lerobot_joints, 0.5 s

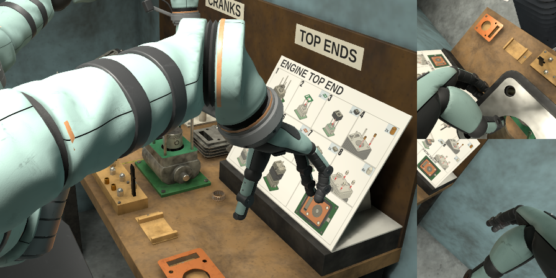R joints 71 136 -41 135 132 -69 52, 340 -353 1161, 0 0 -100, 100 0 0, 81, tips 13 -10 103, 18 89 104, 3 90 105. L joints 106 73 -87 83 -95 105 89, 517 302 1084, -1 44 -90, 1 90 44, 33, tips 14 -21 104, 20 -66 105, 5 -67 105. Torso joints 239. Base. Camera 38 -749 1477, 42 79 -44, 89 -46 2
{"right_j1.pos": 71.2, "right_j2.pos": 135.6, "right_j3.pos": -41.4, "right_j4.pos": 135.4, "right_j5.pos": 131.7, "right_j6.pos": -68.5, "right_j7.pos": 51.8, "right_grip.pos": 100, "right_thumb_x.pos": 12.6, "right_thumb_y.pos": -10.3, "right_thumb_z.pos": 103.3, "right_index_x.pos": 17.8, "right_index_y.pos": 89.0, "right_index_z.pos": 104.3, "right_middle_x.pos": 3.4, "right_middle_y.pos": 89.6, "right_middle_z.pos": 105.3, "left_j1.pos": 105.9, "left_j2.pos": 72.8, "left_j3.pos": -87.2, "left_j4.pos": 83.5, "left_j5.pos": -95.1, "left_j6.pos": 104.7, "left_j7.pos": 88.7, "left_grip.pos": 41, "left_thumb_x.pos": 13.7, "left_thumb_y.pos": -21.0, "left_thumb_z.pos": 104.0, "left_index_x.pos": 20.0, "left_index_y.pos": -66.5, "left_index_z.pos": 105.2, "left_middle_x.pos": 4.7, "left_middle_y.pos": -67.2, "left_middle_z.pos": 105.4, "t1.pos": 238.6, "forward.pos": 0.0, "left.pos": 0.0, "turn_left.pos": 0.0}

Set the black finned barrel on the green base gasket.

{"right_j1.pos": 71.6, "right_j2.pos": 136.0, "right_j3.pos": -41.9, "right_j4.pos": 135.6, "right_j5.pos": 131.8, "right_j6.pos": -68.2, "right_j7.pos": 51.3, "right_grip.pos": 100, "right_thumb_x.pos": 12.6, "right_thumb_y.pos": -10.3, "right_thumb_z.pos": 103.3, "right_index_x.pos": 17.8, "right_index_y.pos": 89.0, "right_index_z.pos": 104.3, "right_middle_x.pos": 3.4, "right_middle_y.pos": 89.6, "right_middle_z.pos": 105.3, "left_j1.pos": 104.9, "left_j2.pos": 72.3, "left_j3.pos": -88.1, "left_j4.pos": 85.9, "left_j5.pos": -97.9, "left_j6.pos": 102.8, "left_j7.pos": 91.5, "left_grip.pos": 23, "left_thumb_x.pos": 16.9, "left_thumb_y.pos": -54.2, "left_thumb_z.pos": 89.6, "left_index_x.pos": 17.9, "left_index_y.pos": -43.1, "left_index_z.pos": 99.3, "left_middle_x.pos": 4.4, "left_middle_y.pos": -45.4, "left_middle_z.pos": 98.0, "t1.pos": 239.0, "forward.pos": 0.0, "left.pos": -0.1, "turn_left.pos": 0.0}
